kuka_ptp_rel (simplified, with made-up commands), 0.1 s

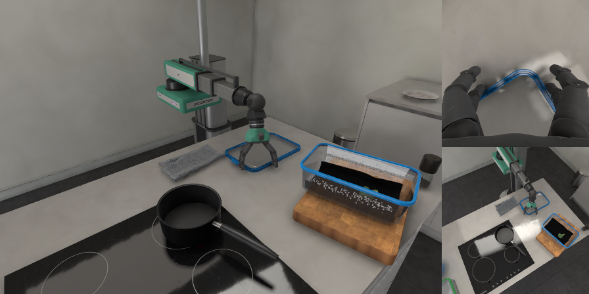R joints -87 111 142 -10 -72 120, 138 807 923, 19 31 -93, 85 -53 0, 118, tips 19 -67 147, 18 67 147, -18 66 147, -18 -67 147. Torso joints 822. Camera 752 1405 1495, -51 -70 -50, -80 60 -3

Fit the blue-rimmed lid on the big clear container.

PTP_REL {A1 -0.40, A2 -0.8, A3 -0.8, A4 -0.15, A5 -0.07, A6 0.42}
GRIP(118.3)
